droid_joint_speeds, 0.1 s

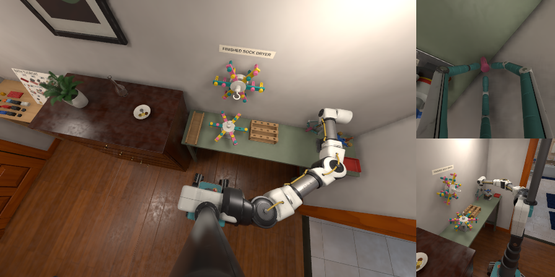R joints 84 57 -90 50 86 -66 -12, 683 -682 875, 25 -11 -96, 96 14 23, 32, tips 0 -23 199, 19 11 200, -20 11 200. Torso joints 350. Base. Camera 66 0 1849, 35 8 -93, 21 -98 -1

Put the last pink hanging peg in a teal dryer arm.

[-0.01, -0.12, -0.15, -0.23, 0.15, 0.12, -0.11, 0.88, 0.000, 0.014, 0.000, -0.010, -0.010, 0.000, 0.013, -0.007, 0.000, 0.020, 0.000, 0.000, 0.00]
